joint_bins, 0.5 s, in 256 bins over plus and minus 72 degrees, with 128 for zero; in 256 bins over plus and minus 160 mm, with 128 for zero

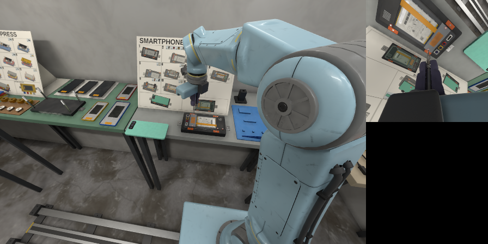R joints -34 12 -8 93 -26 90 132, 450 208 99, 0 -2 -100, -74 67 -1, 7. Torso joints 257. Base. Head 8 46. Camera 19 196 426, 69 10 -72, 14 -99 0

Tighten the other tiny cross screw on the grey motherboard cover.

125 127 125 125 127 132 154 2 128 128 128 128 128 128
